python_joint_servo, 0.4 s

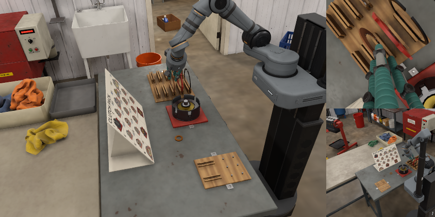R joints 69 -70 40 103 -58 55 110, 496 -286 1005, 0 -50 -86, -100 1 0, 27. Torso joints 851. Base. Camera 771 960 1753, -13 -79 -60, -98 21 -6
arm.servo_j([1.197, -1.222, 0.701, 1.797, -1.012, 0.956, 1.927])
arm.gripper.move(0.027)
torso.move(0.851)
base.move(0.000, 0.000, 0.000)

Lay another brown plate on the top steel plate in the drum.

arm.servo_j([1.197, -1.223, 0.700, 1.798, -1.012, 0.957, 1.927])
arm.gripper.move(0.000)
